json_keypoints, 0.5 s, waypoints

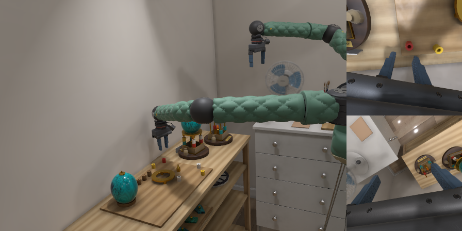R 726 -142 1328, 0 0 -100, 0 100 0, 110. L 975 454 925, 0 0 -100, 2 100 0, 36. Base. Camera -373 1497 1644, 73 -62 -30, -67 -74 -9
{"right": {"points": [726.4, -141.6, 1448.2, 726.1, -206.9, 1328.4, 726.1, -76.9, 1328.0]}, "left": {"points": [975.4, 454.3, 1044.8, 975.6, 482.0, 924.7, 974.8, 425.9, 924.9]}, "base": [0.0, 0.0, 0.000]}

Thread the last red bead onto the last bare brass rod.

{"right": {"points": [726.6, -142.2, 1448.8, 726.3, -207.4, 1329.0, 726.3, -77.4, 1328.7]}, "left": {"points": [969.5, 466.4, 989.6, 970.0, 494.3, 869.6, 969.1, 438.3, 869.7]}}
